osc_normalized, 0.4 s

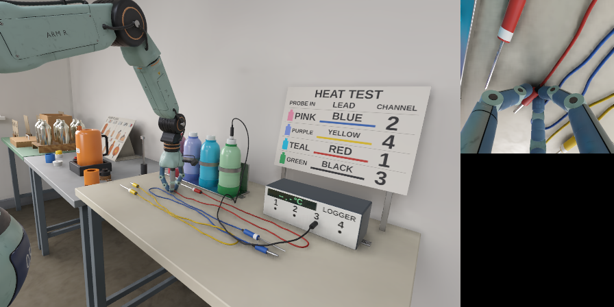R 498 290 18, 3 6 -100, -99 -14 -4, 8, tips 0 -17 148, 8 6 148, -8 7 148. Base. Camera 97 -516 345, 63 75 -20, 77 -64 6

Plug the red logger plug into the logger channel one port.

[0.006, -0.242, 0.266, -0.009, 0.037, -0.234, 1.00, 0.000, -0.034, 0.025, 0.011, 0.019, 0.004, -0.017, 0.018, 0.004, 0.000, 0.000, 0.000]
